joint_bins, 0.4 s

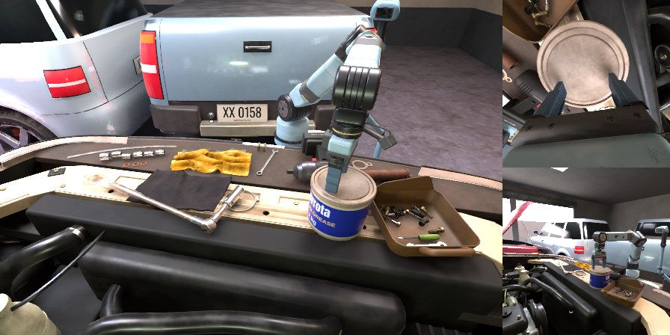R joints -85 44 -59 64 37 89 97, 577 634 142, 0 0 -100, 89 46 0, 80. Camera 1042 972 562, -44 -68 -59, -84 55 -1

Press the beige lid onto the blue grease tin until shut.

128 129 125 121 130 134 153 216
